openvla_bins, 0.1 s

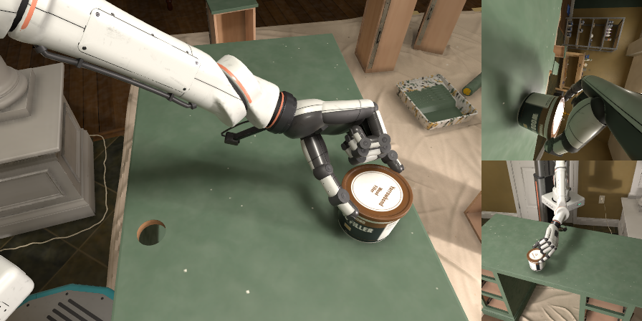R 222 41 625, 58 81 2, 73 -53 43, 76, tips 21 1 177, 21 133 178, 9 64 89, -14 60 80, -31 59 72. Camera 1388, -4 -64 -77

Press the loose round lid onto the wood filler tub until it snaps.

128 129 129 128 128 128 114 128 128 128 128 128 128 128 128 128 128 128 128 128 128 128
